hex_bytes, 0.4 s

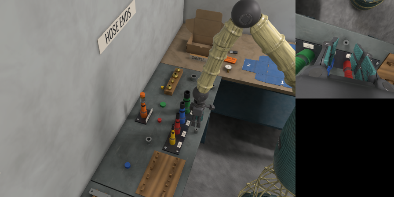R 241 1281 1038, 1 100 0, -38 0 -92, 44. Base. Camera 1388, -3 72 69, 100 4 0

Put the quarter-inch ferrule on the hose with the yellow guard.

82A83E8738008008009B7800800800
